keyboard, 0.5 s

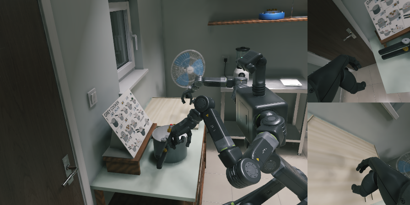R 219 796 1890, 0 100 0, -75 0 66, 45, tips 15 17 124, 23 76 125, 6 77 125, -10 40 66, -21 39 60. L 78 607 958, 0 100 -1, 100 0 4, 44, tips 15 -17 124, 24 -76 125, 6 -77 126, -10 -41 66, -21 -39 60. Base. Camera 911, -3 38 92, 100 7 0

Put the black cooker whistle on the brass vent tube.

R> d35 f24 w110 e13 L> x1
